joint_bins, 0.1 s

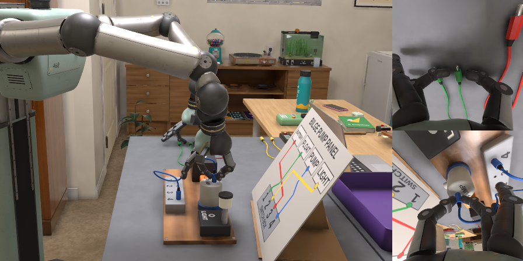R joints 102 23 -126 51 -58 46 -49, 696 -220 109, -2 35 -94, -100 5 4, 5, tips 0 -10 144, 23 78 145, 0 13 146, -23 79 145. L joints 102 52 -126 104 -65 7 -30, 464 321 2, -11 -3 -99, 98 17 -12, 25, tips 0 23 128, 23 -102 129, 0 -21 131, -23 -101 131. Torso joints 697. Base. Camera 953 -1317 551, -26 92 -28, 96 28 3

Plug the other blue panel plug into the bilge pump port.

128 128 128 128 128 128 128 0 128 128 128 128 128 128 128 128 128 128 128 128 128 128 128 128 128 128 128 52 128 128 128 128 128 128 128 128 128 128 128 128 128 128 128 128
